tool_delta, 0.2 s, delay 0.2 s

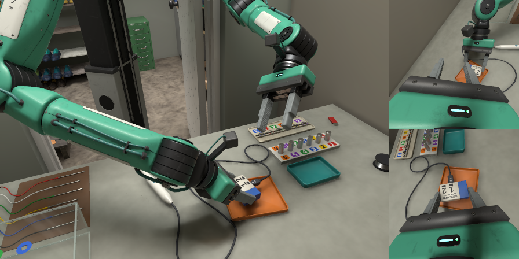R 78 461 448, 63 70 34, 46 1 -89, 69. L 145 302 465, -37 53 -76, -62 47 63, 51. Camera 507, -3 55 84, 100 6 0

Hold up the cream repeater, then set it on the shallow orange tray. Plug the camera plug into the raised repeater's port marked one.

R488501512500500500490 L500500500
